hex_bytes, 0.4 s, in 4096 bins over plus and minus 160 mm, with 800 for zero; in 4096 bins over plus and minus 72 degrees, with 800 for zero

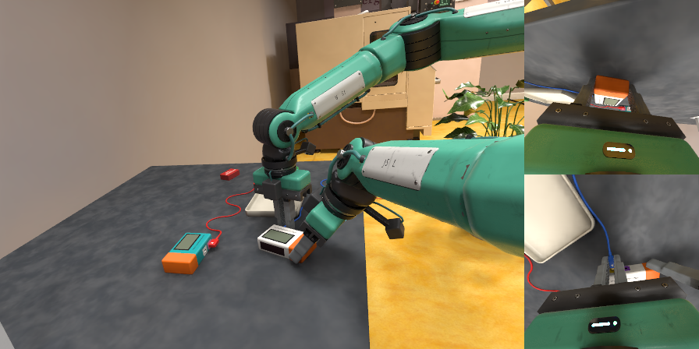R 9 345 605, 0 100 -1, 81 0 -59, 10. L 39 345 518, -46 82 34, -59 0 -81, 60. Camera 367, -4 35 94, 99 12 0

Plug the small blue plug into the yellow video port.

7B47FD804800800800FF67FC7EA8038087FF8078C4
